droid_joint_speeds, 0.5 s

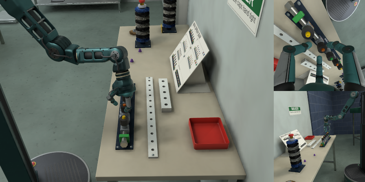R joints 39 30 68 -21 -81 -128, 441 -309 154, 0 23 -97, 0 97 23, 50, tips 0 -33 153, 29 16 153, -29 17 153. Torso joints 839. Base. Camera 143 -1209 895, 31 75 -58, 92 -40 -3

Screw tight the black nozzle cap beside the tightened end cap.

[-0.10, -0.10, -0.11, 0.46, 0.50, -1.16, 0.66, 0.000, 0.000, 0.000, 0.000, 0.000, 0.000, 0.000, 0.000, 0.000, 0.000, 0.000, 0.000, 0.000]
